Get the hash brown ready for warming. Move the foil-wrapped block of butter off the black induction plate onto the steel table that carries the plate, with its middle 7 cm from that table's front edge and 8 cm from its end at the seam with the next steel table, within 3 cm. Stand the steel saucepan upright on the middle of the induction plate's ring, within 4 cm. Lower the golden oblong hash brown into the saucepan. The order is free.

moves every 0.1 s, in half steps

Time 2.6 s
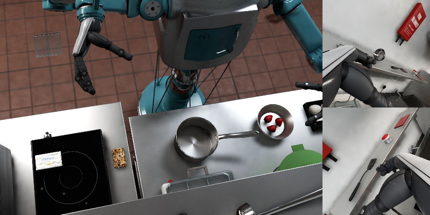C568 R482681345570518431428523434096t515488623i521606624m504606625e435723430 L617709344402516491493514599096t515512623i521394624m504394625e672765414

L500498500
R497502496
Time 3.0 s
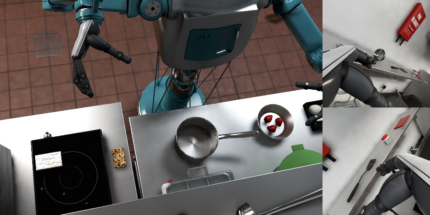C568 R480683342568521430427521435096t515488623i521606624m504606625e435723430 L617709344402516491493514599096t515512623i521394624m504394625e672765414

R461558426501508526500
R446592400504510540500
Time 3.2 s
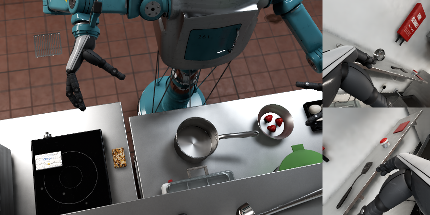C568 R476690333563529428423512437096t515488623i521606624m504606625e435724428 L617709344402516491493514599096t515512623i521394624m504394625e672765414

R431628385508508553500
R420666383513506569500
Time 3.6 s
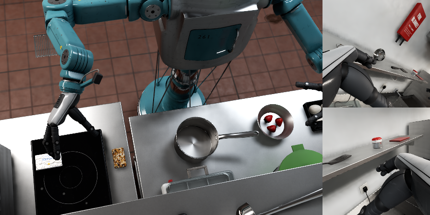C568 R457730310536564432425477439096t515488623i521606624m504606625e435733422 L617709344402516491493514599096t515512623i521394624m504394625e672765414

R411758442534486603500
R416768478541474608500
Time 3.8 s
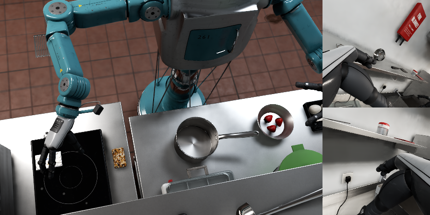C568 R447758305511582444441460430096t515488623i521606624m504606625e435737420 L617709344402516491493514599096t515512623i521394624m504394625e672765414

R427766512547464605500
R439750540548458599500
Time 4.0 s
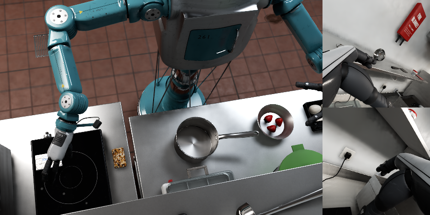C568 R439786308485590459469456416096t515488623i521606624m504606625e436743419 L617709344402516491493514599096t515512623i521394624m504394625e672765414

R451722561548454589500
R463686570545454573500
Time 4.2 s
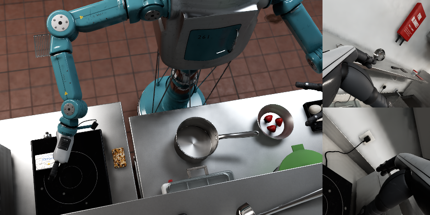C568 R433809315463588470497466406096t515488623i521606624m504606625e436749420 L616709344402516491493514599096t515512623i521394624m504394625e672765414

R475646568537460556500
R482604556528468539500
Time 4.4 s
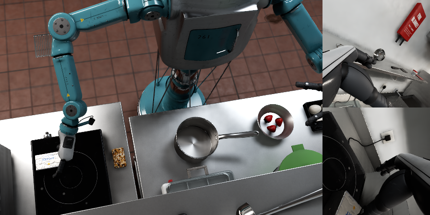C568 R430823323451583474516479403096t515488623i521606624m504606625e436753421 L617709344402516491493514599096t515512623i521394624m504394625e672765414

R491562536519480523500
R497524515
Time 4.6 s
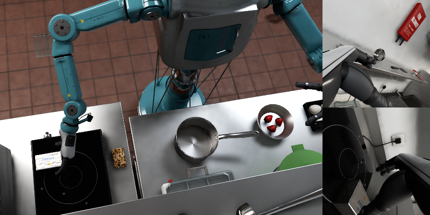C568 R429828326447581476523486404096t515488623i521606624m504606625e436754422 L616709344402516491493514599096t515512623i521394624m504394625e672765414

R499504504
hold
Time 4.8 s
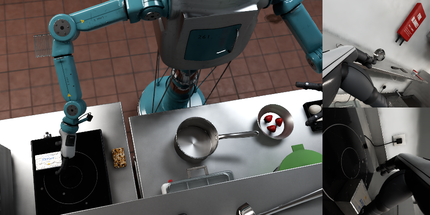C568 R429828326447581476523486404096t515488623i521606624m504606625e436754422 L617709344402516491493514599096t515512623i521394624m504394625e672765414

hold
hold
hold
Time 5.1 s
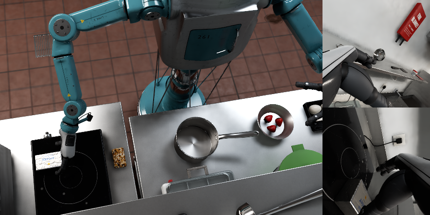C568 R429828326447581476523486404096t515488623i521606624m504606625e436754422 L617709344402516491493514599096t515512623i521394624m504394625e672765414

R487498507t500505501i500495501m500495500
R474500513
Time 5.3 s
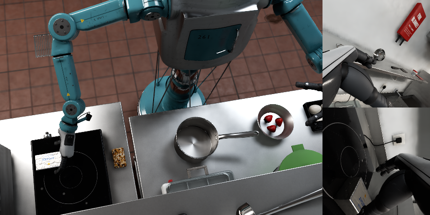C568 R427828327447581476523486404096t515491624i521602625m504604625e436753422 L617709344402516491493514599096t515512623i521394624m504394625e672765414

R467518510t500504501i500495501m500495500
R469538500t500504500i500496500m500495500
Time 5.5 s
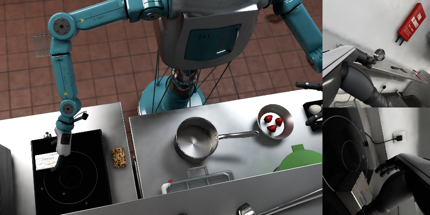C568 R424830328447581476523486404093t515493624i521600625m504601625e436753422 L617709344402516491493514599096t515512623i521394624m504394625e672765414

R472548493t500505501i500497501m500499500
R476548490t500514502i500492501m500497500
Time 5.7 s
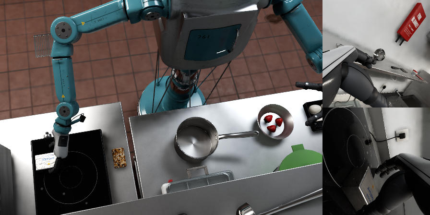C568 R421836327447581476523486404087t515496625i521598626m504599625e437759422 L616709344402516491493514599096t515512623i521394624m504394625e672765414

R482540491t500503500i500499500m500499500
R489530494t500508501i500495500m500496500
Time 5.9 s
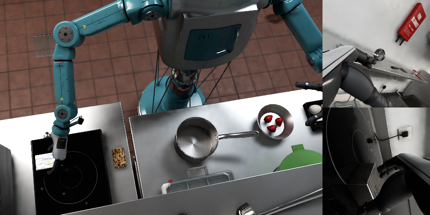C568 R419839326447581476523486404079t515502625i521594626m504598625e439764422 L617709344402516491493514599096t515512623i521394624m504394625e672765414

R493514495t500494499i500504499m500499500
R498506498
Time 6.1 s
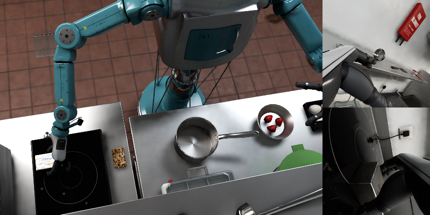C568 R418841325447581476523486404080t515501625i521595626m504597625e440766421 L617709344402516491493514599096t515512623i521394624m504394625e672765414

hold
Ri500501500
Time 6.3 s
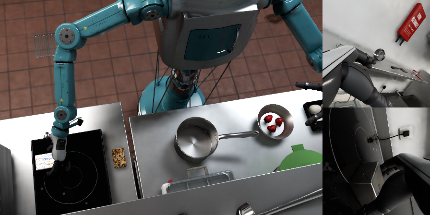C568 R418841326447581476523486404085t515497625i521597625m504597625e440766421 L617709344402516491493514599096t515512623i521394624m504394625e672765414

Rt500501500i500497500m500497500
Rt500504500i500495500m500495500
Rm500495500
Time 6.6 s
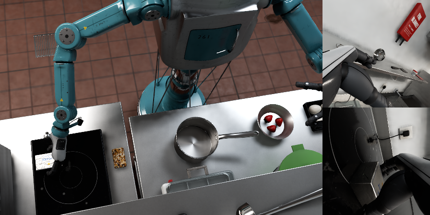C568 R418841325447581476523486404081t515499625i521594626m504595625e440766421 L617709344402516491493514599096t515512623i521394624m504394625e672765414

Ri500496500m500495500
Rt500503500i500496500m500495500
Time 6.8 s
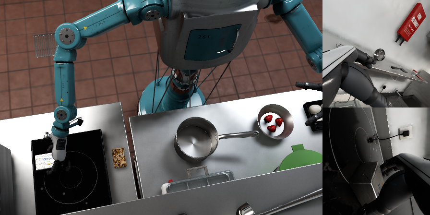C568 R418841326447581476523486404076t515501625i521592625m504592625e440766421 L617709344402516491493514599096t515512623i521394624m504394625e672765414

Rt500503500i500496500m500495500
Rt500503500i500496500m500495500
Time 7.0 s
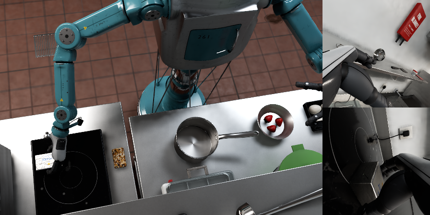C568 R418841326447581476523486404071t515503625i521589625m504588625e440766421 L617709344402516491493514599096t515512623i521394624m504394625e672765414

Rt500503500i500495500m500495500
Rt500503500m499500500
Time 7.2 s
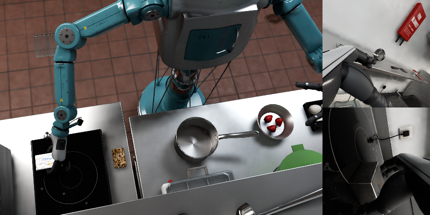C568 R418841325447581476523486404067t515504625i521587625m504586625e440766421 L617709344402516491493514599096t515512623i521394624m504394625e672765414

Rt500503500i500495500m500501500
Rt500503500i500495500
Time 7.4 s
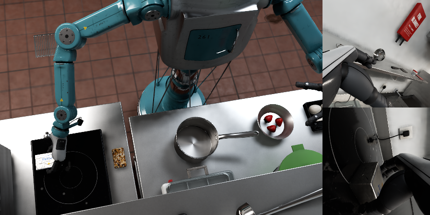C568 R418841325447581476523486404065t515506625i521585625m504587625e440766421 L617709344402516491493514599096t515512623i521394624m504394625e672765414

Rt500503500i500501500
Rt500503500i500502500
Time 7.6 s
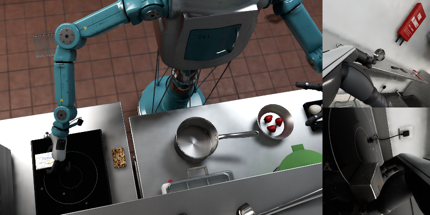C568 R418841326447581476523486404063t515507625i521584626m504587625e440766421 L617709344402516491493514599096t515512623i521394624m504394625e672765414

Rt500499500i500499500
Rt500507500i500493500m500497500
Rt501517499i500487499m500494499
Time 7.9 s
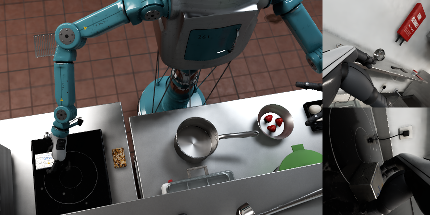C568 R418841326447581476523486404062t515508625i521583626m504587625e440766421 L617709344402516491493514599096t515512623i521394624m504394625e672765414

R500496500t501524497i500484498m500492499
R500480500
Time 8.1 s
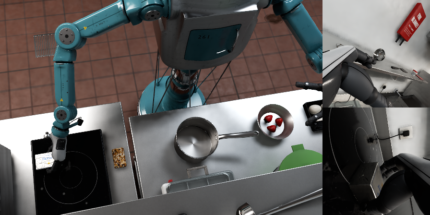C568 R418841326447581476523486404058t515510625i521582626m504584625e440766421 L617709344402516491493514599096t515512623i521394624m504394625e672765414

R500462500t501524496i499482497m500492499
R500454500
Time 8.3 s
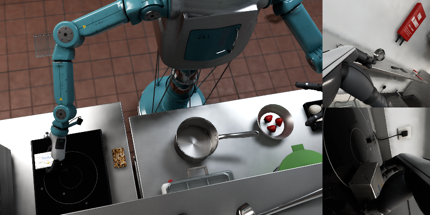C568 R418837325447581476523486404057t516510625i521582625m504584625e438762422 L616709344402516491493514599096t515512623i521394624m504394625e672765414

R500462500
R500476500
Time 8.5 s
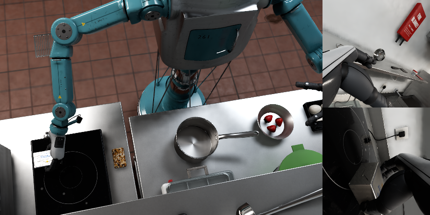C568 R418833326447581476523486404057t516510624i521581625m504583625e437758422 L617709344402516491493514599096t515512623i521394624m504394625e672765414

hold
hold
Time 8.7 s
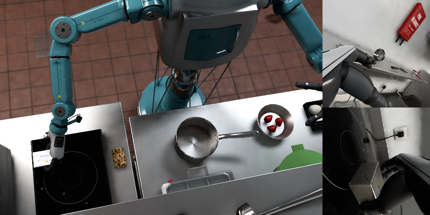C568 R418832326447581476523486404057t516510624i521581625m504583625e437757422 L616709344402516491493514599096t515512623i521394624m504394625e672765414

hold
R515498515500504500500
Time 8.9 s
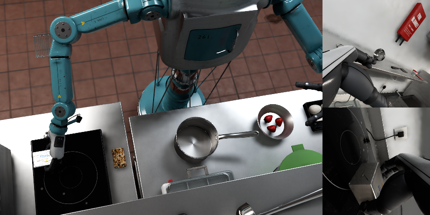C568 R419832326447581476522486403057t516510624i521581625m504583625e437757422 L616709344402516491493514599096t515512623i521394624m504394625e672765414

R534498536500508500500
R552500557500512502500
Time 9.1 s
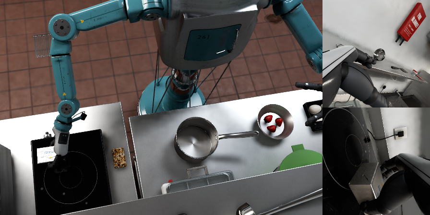C568 R423832331446581478519486403057t516510624i521581625m504583625e436755423 L616709344402516491493514599096t515512623i521394624m504394625e672765414

R567500573500516500500
R575500579500518500500
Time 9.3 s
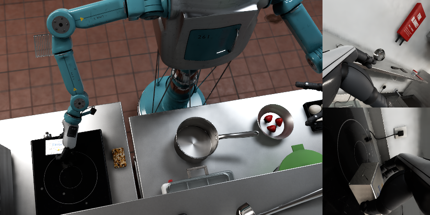C568 R430832339445581481513486402057t516510624i521581625m504583625e435748423 L616709344402516491493514599096t515512623i521394624m504394625e672765414

R575500581500520500500
R573500582500520500500
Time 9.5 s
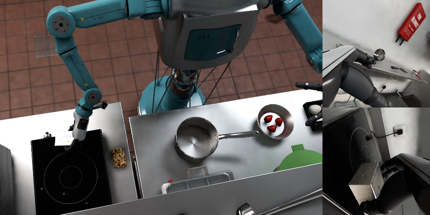C568 R438832348444581485506485401057t516510624i521581625m504583625e435744421 L617709344402516491493514599096t515512623i521394624m504394625e672765414

R573500584502520500500
R573502584502520502500
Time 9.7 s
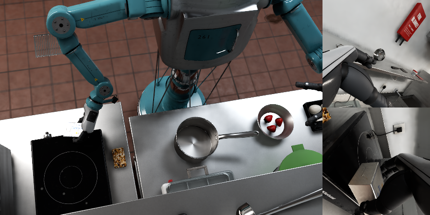C568 R446832356443581489499485401057t516510624i521581625m504583625e435744421 L616709344402516491493514599096t515512623i521394624m504394625e672765414

R573504584502518502500
R573502584502518500500e503568534
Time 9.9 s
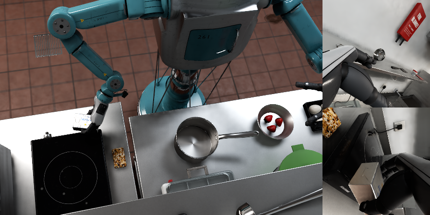C568 R454833366442581493492486401057t516510624i521581625m504583625e435750425 L616709344402516491493514599096t515512623i521394624m504394625e672765414

R573504582502518500500e512584539
R567522574500518500500e523606546
